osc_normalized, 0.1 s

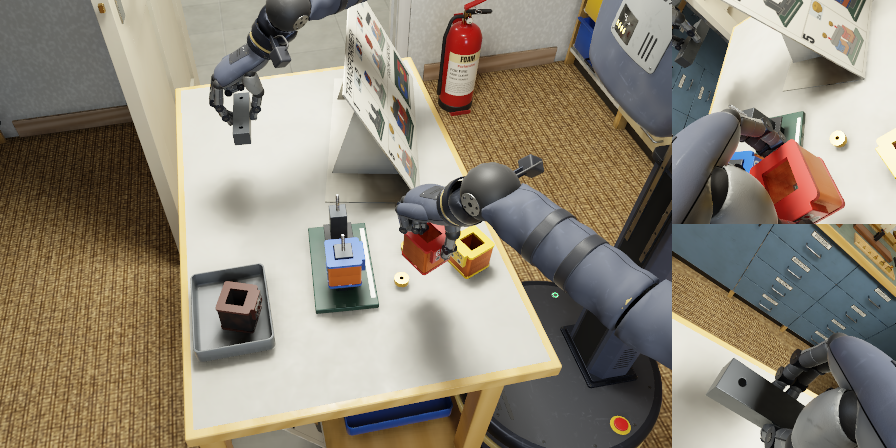R 704 -223 189, 0 0 -100, 100 -7 0, 24, tips 15 26 124, 24 66 125, 7 66 125, -10 43 56, -22 42 51. L 435 102 156, 0 0 -100, -43 90 0, 58, tips 15 -10 124, 23 -82 125, 6 -82 126, -10 -41 56, -22 -42 51. Base. Camera 664 690 888, -9 -66 -75, -99 17 -3

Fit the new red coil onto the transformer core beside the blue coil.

[0.000, 0.000, 0.000, 0.000, 0.000, 0.000, 0.80, 0.000, 0.000, 0.000, 0.000, 0.000, 0.000, 0.000, 0.000, 0.000, 0.000, 0.000, 0.000, 0.000, 0.000, 0.000, 0.084, -0.093, 0.075, 0.001, 0.004, 0.199, 0.11, 0.000, 0.000, 0.000, 0.000, 0.000, 0.000, 0.000, 0.000, 0.000, 0.000, 0.000, 0.000, 0.000, 0.000, 0.000, 0.000, 0.000, 0.000]
